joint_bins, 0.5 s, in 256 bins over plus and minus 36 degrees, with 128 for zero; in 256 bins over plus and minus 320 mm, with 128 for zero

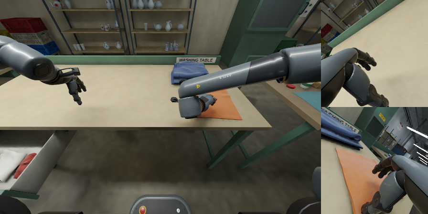R joints 112 60 -113 119 -126 94 -49, 533 -214 837, 31 -27 -91, 61 -68 41, 76, tips 16 1 123, 28 93 125, 6 93 124, -17 93 121. L joints 130 109 -124 111 -100 63 -132, 522 375 923, 0 1 -100, -93 -37 0, 80, tips 17 2 123, 28 -95 125, 6 -95 125, -17 -95 121. Torso joints 481. Base. Head 0 45. Camera 131 1 1238, 71 0 -71, 0 -100 0

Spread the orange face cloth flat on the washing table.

128 126 130 129 130 129 130 215 128 128 128 128 128 128 128 128 128 128 128 128 128 128 128 128 128 128 128 213 128 128 128 128 128 128 128 128 128 128 128 128 128 128 128 128 128 128
